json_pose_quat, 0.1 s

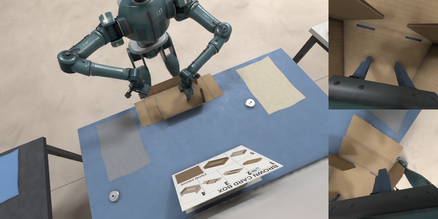R 381 -200 876, 1 0 -100, -74 -67 -1, 0. L 450 56 795, 0 -1 -100, 100 -4 0, 60. Base. Camera 945 -193 1776, -43 7 -90, 40 91 -11
{"right": {"position": [0.381, -0.200, 0.876], "rotation": [0.002, -0.914, 0.405, -0.002], "gripper": 0.000}, "left": {"position": [0.450, 0.056, 0.795], "rotation": [0.003, 0.722, 0.691, -0.002], "gripper": 0.060}, "base": [0.000, 0.000, 0.000]}

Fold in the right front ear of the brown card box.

{"right": {"position": [0.362, -0.199, 0.877], "rotation": [-0.002, -0.942, 0.336, -0.002]}, "left": {"position": [0.450, 0.056, 0.788], "rotation": [0.003, 0.723, 0.691, -0.004]}}
